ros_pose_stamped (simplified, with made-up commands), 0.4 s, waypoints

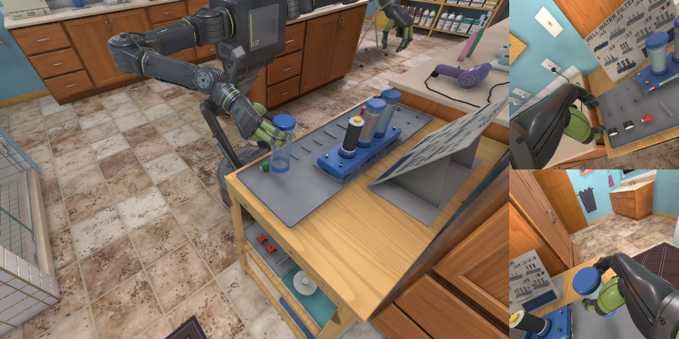R 549 -370 1020, 51 66 -55, 79 -61 -1, 49, tips 14 14 124, 25 77 125, 6 78 125, -10 43 56, -22 42 51. L 496 322 1047, 4 0 -100, -100 0 -4, 41, tips 15 -19 124, 23 -74 126, 6 -75 126, -10 -40 66, -22 -39 60. Base. Camera 882 -751 1379, -54 46 -70, 67 74 -3
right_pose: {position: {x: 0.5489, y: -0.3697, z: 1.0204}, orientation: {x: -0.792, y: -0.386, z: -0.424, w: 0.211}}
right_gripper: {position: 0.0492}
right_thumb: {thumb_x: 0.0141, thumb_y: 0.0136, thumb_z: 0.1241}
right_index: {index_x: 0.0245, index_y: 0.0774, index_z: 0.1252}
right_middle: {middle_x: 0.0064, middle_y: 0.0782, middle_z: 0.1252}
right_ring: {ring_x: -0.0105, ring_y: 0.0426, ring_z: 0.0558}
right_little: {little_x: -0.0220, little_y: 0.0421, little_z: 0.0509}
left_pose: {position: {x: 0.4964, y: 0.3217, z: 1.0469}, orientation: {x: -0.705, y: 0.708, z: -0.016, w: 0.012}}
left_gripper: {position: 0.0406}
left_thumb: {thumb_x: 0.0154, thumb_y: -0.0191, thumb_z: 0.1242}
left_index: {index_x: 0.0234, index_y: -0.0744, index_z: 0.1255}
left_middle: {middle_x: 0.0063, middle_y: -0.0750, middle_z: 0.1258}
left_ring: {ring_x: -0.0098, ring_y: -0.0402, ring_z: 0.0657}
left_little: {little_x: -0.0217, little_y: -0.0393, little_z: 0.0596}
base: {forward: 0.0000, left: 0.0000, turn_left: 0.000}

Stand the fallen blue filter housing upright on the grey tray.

right_pose: {position: {x: 0.5477, y: -0.3701, z: 1.0212}, orientation: {x: -0.792, y: -0.386, z: -0.425, w: 0.211}}
right_gripper: {position: 0.0347}
right_thumb: {thumb_x: 0.0165, thumb_y: 0.0408, thumb_z: 0.1181}
right_index: {index_x: 0.0228, index_y: 0.0640, index_z: 0.1225}
right_middle: {middle_x: 0.0055, middle_y: 0.0642, middle_z: 0.1212}
right_ring: {ring_x: -0.0102, ring_y: 0.0425, ring_z: 0.0558}
right_little: {little_x: -0.0214, little_y: 0.0417, little_z: 0.0512}
left_pose: {position: {x: 0.4952, y: 0.3214, z: 1.0476}, orientation: {x: -0.705, y: 0.709, z: -0.016, w: 0.013}}
left_thumb: {thumb_x: 0.0153, thumb_y: -0.0185, thumb_z: 0.1243}
left_index: {index_x: 0.0236, index_y: -0.0752, index_z: 0.1256}
left_middle: {middle_x: 0.0063, middle_y: -0.0753, middle_z: 0.1258}
left_ring: {ring_x: -0.0098, ring_y: -0.0402, ring_z: 0.0658}
left_little: {little_x: -0.0213, little_y: -0.0392, little_z: 0.0589}
base: {forward: 0.0408, left: 0.0755, turn_left: -0.033}
